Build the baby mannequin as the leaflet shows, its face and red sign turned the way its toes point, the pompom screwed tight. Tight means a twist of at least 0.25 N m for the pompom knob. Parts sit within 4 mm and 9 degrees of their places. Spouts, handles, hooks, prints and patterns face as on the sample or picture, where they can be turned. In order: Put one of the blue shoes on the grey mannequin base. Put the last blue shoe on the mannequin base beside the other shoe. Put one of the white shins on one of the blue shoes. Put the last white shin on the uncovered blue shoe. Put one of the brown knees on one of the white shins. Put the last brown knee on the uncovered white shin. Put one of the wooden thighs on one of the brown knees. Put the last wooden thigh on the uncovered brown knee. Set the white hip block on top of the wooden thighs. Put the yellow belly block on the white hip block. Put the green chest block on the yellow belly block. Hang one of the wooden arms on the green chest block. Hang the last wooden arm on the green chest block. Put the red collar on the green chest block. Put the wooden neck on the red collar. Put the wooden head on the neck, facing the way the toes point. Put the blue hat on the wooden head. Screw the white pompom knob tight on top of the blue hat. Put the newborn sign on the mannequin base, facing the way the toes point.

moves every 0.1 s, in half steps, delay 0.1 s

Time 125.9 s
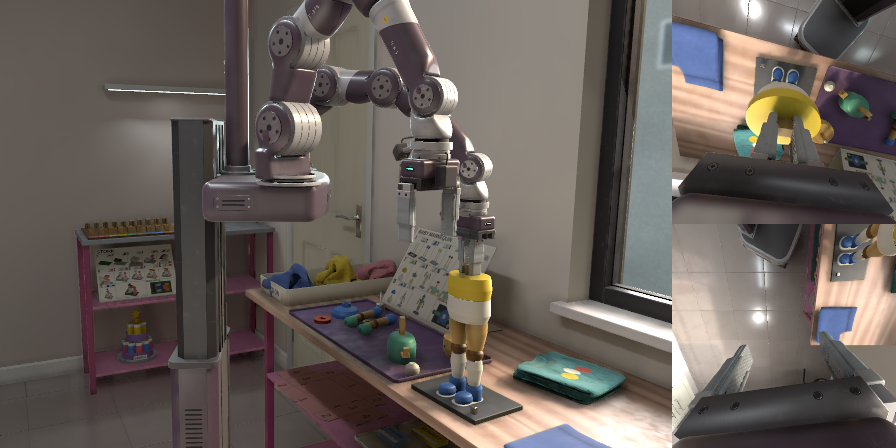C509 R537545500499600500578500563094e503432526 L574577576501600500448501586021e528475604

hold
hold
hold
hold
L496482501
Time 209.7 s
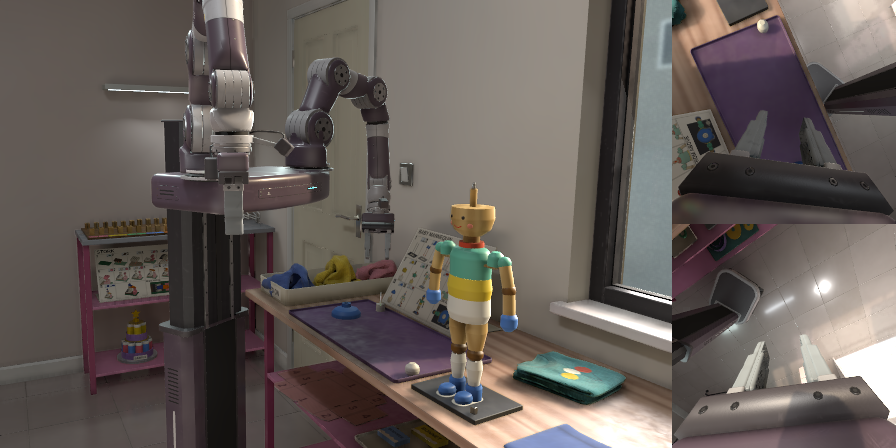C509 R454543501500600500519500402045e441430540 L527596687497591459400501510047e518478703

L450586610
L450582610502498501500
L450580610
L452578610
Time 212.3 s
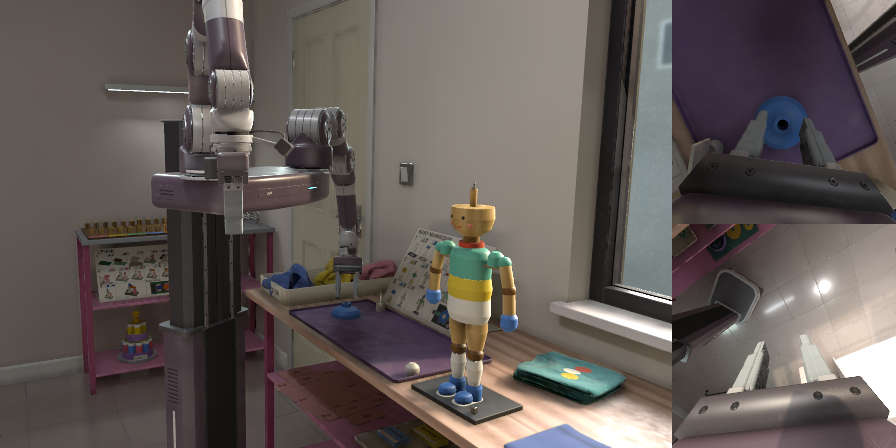C509 R454543501500600500519500402045e441430540 L507638731497592460400500508047e500525722

L500524500
L499512498
L499504498
hold
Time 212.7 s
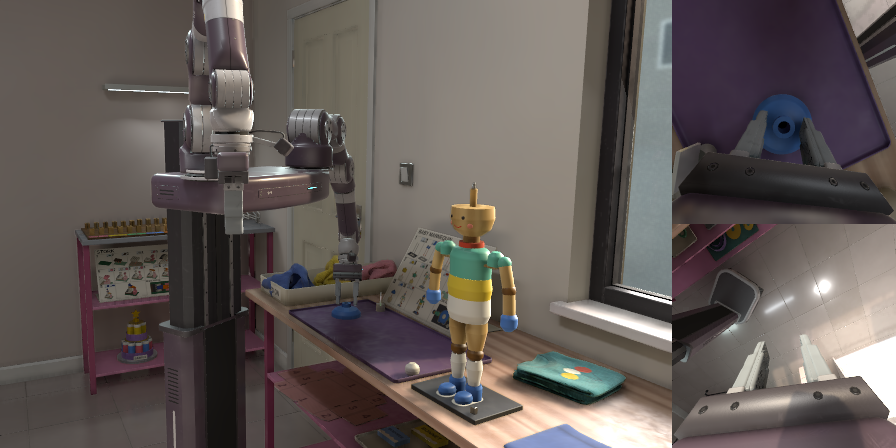C509 R454543501500600500519500402045e441430540 L507641731497592460400500508047e499529721

L499498498500500500460
L500498500500500500460
L500498500500500500470
hold
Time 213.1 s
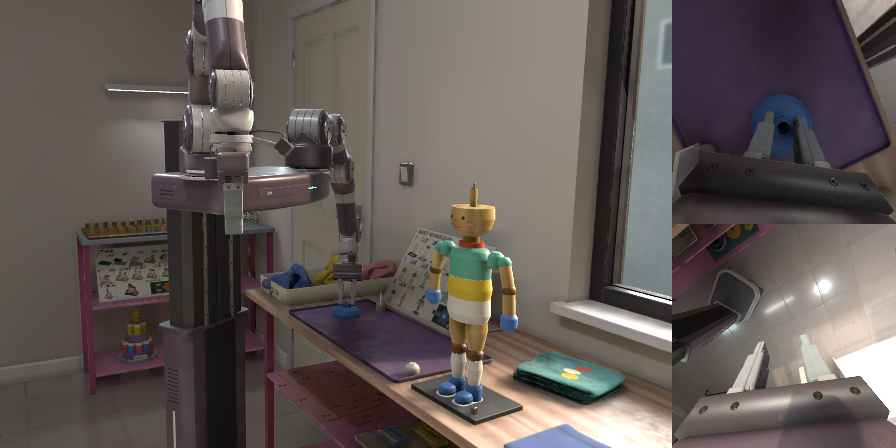C509 R454543501500600500519500402045e441430540 L507641731497592460400500508029e499529721

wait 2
L499482498
L499462496
L505444486
L512434468
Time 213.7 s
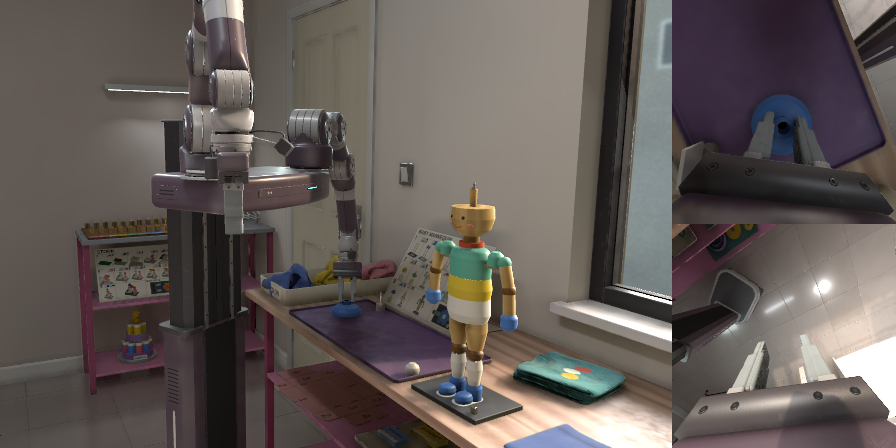C509 R454543501500600500519500402045e441430540 L507637731497592461400500508029e500521723

L527424437498498501500
L536414410498496501500
L542408394498496501500
L544408391498496499500
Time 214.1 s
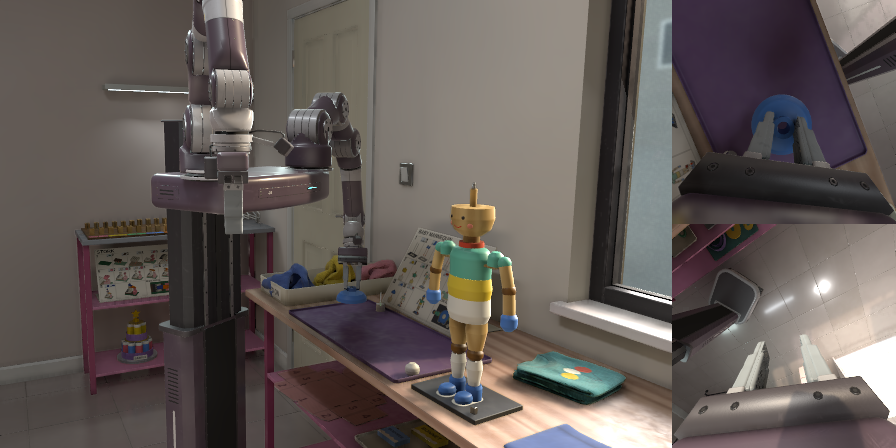C509 R454543501500600500519500402045e441430540 L514621717498592461400500506029e508500718

L543406389498494499500
L542406392496494499500
L541406396496494501500
L541404398496494501500
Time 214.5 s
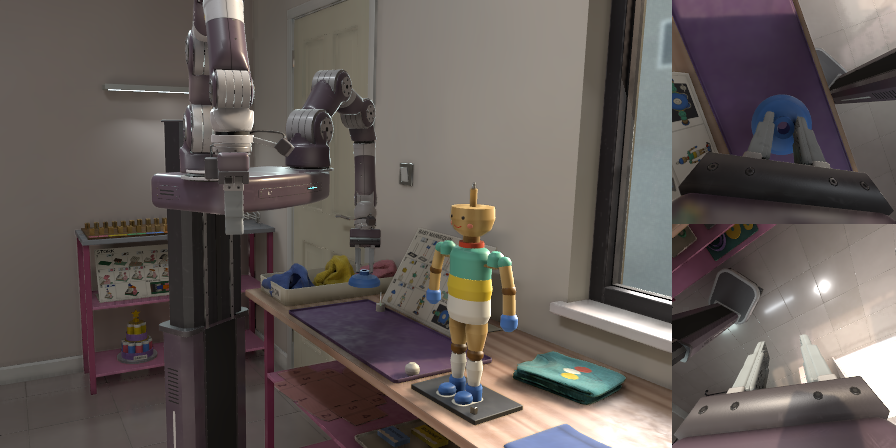C509 R455543501500600500519500402045e441430540 L523602695499592461400500503029e516479704

L543402396498494499500
L543402396498494499500
L543402396496492499500
L542402400496492499500
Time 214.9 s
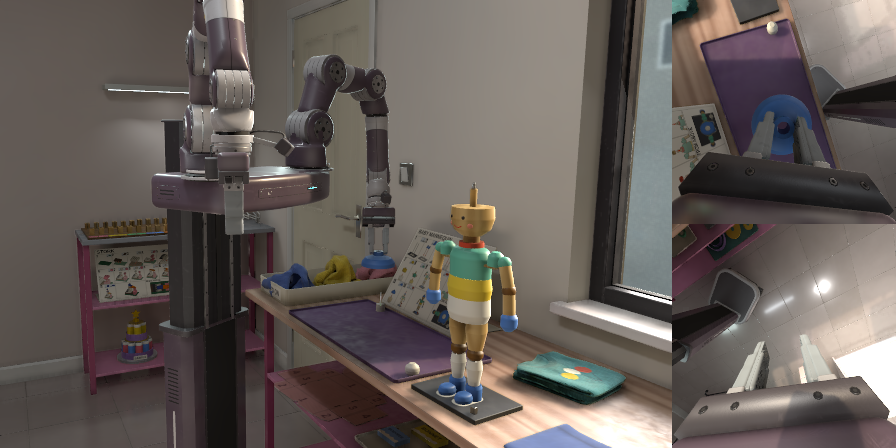C509 R455543501500600500519500402045e441430540 L532582674501592461400500499029e519460685

L542400400496492499500
L542402400496492499500e470424411
L542402400496494499500
L543400398498494499500
